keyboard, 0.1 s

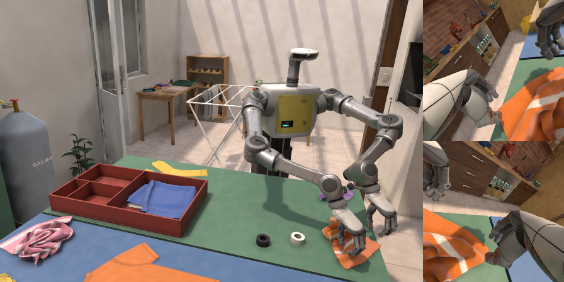R 511 715 883, -1 100 1, 54 2 -84, 31, tips 15 27 134, 25 74 135, 6 74 135, -11 75 131. L 666 715 984, -1 100 2, -54 -2 84, 30, tips 15 -27 134, 25 -73 135, 6 -74 135, -11 -75 131. Base. Camera 1595, 1 34 94, 100 -2 0

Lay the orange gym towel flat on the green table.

R> d1 f1 s1 x1 L> d1 x1
